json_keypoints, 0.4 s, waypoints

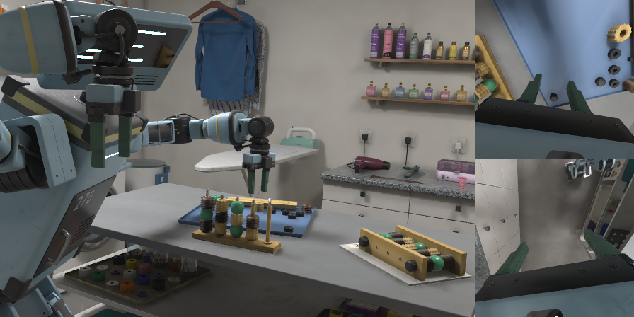R 308 -379 1193, 0 0 -100, 0 100 0, 110. L 482 487 966, 0 -1 -100, 62 78 -1, 50. Base. Camera 644 -1252 1338, -13 98 -15, 99 14 4
{"right": {"points": [308.3, -379.6, 1312.5, 308.1, -444.4, 1192.4, 308.1, -314.4, 1192.6]}, "left": {"points": [481.8, 488.1, 1085.5, 503.9, 514.1, 965.2, 460.1, 459.0, 965.8]}, "base": [0.0, 0.0, 0.000]}

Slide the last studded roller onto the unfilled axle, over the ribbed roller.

{"right": {"points": [307.8, -379.3, 1313.3, 307.6, -444.2, 1193.3, 307.6, -314.2, 1193.4]}, "left": {"points": [472.8, 647.3, 1047.8, 501.8, 667.6, 927.9, 445.5, 625.4, 927.7]}, "base": [-0.1, 0.0, 0.000]}
